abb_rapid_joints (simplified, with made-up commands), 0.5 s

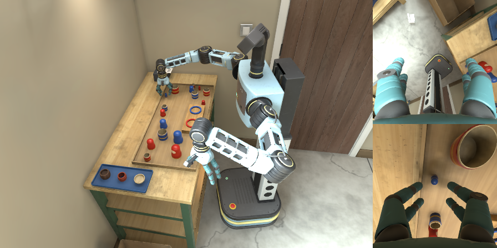R joints 78 56 -87 59 -92 81 7, 544 -462 69, -1 0 -100, -100 7 1, 46, tips 19 -31 131, 19 31 131, -19 31 131, -19 -31 131. L joints 118 89 -90 109 -80 116 -25, 363 431 310, 0 0 -100, 67 -74 0, 112, tips 19 66 131, 19 -66 131, -19 -66 131, -19 66 131. Torso joints 707. Base. Camera 407 1047 1139, 0 -73 -68, -100 6 -7
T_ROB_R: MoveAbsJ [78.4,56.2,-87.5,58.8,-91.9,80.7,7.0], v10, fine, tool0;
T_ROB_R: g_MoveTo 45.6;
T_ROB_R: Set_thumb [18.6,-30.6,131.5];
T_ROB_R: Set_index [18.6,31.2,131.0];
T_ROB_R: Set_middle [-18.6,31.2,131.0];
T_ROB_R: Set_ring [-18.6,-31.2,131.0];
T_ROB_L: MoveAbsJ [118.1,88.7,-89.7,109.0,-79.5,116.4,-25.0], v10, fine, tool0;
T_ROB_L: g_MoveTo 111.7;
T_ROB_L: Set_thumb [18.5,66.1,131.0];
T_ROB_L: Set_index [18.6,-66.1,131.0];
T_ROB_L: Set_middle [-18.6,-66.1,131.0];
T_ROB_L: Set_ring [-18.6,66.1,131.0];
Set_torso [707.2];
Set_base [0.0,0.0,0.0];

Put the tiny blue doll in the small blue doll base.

T_ROB_R: MoveAbsJ [76.0,54.9,-87.7,56.9,-91.8,78.1,6.3], v50, fine, tool0;
T_ROB_R: g_MoveTo 7.1;
T_ROB_R: Set_thumb [18.6,-11.7,130.6];
T_ROB_R: Set_index [18.6,12.7,131.1];
T_ROB_R: Set_middle [-18.6,12.7,131.1];
T_ROB_R: Set_ring [-18.6,-12.8,131.1];
T_ROB_L: MoveAbsJ [118.1,88.7,-89.8,109.0,-79.5,116.4,-25.0], v10, fine, tool0;
Set_base [0.0,0.1,0.0];
